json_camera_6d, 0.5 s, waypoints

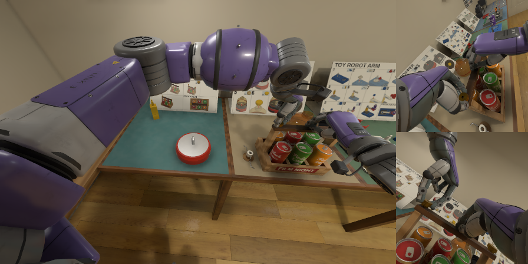R 381 -15 440, 6 5 100, 5 -100 4, 0, tips 16 52 121, 25 55 126, 6 55 126, -10 42 59. L 274 -34 442, 0 73 69, -79 42 -45, 17, tips 15 -30 124, 24 -62 126, 6 -62 125, -10 -43 56. Base. Head 29 44. Camera 482, 0 -72 -69
{"right": {"position": [0.381, -0.015, 0.440], "rotation": [-0.997, -0.050, 0.063, 0.052, -0.998, 0.043], "gripper": 0.000, "thumb": [0.016, 0.052, 0.121], "index": [0.025, 0.055, 0.126], "middle": [0.006, 0.055, 0.126], "ring": [-0.010, 0.042, 0.059]}, "left": {"position": [0.274, -0.034, 0.442], "rotation": [0.612, 0.543, -0.575, -0.791, 0.419, -0.446], "gripper": 0.017, "thumb": [0.015, -0.030, 0.124], "index": [0.024, -0.062, 0.126], "middle": [0.006, -0.062, 0.125], "ring": [-0.010, -0.043, 0.056]}, "base": [0.000, 0.000, 0.000], "head": [0.507, 0.766]}

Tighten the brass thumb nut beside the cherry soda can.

{"right": {"position": [0.381, -0.007, 0.451], "rotation": [-0.997, -0.055, 0.060, 0.059, -0.996, 0.068], "gripper": 0.000, "thumb": [0.016, 0.049, 0.122], "index": [0.024, 0.050, 0.125], "middle": [0.006, 0.048, 0.124], "ring": [-0.010, 0.042, 0.059]}, "left": {"position": [0.276, -0.032, 0.443], "rotation": [-0.225, 0.664, -0.713, -0.974, -0.147, 0.170], "gripper": 0.002, "thumb": [0.016, -0.036, 0.123], "index": [0.023, -0.058, 0.124], "middle": [0.006, -0.059, 0.124], "ring": [-0.010, -0.043, 0.056]}, "base": [0.000, 0.000, 0.000], "head": [0.504, 0.766]}
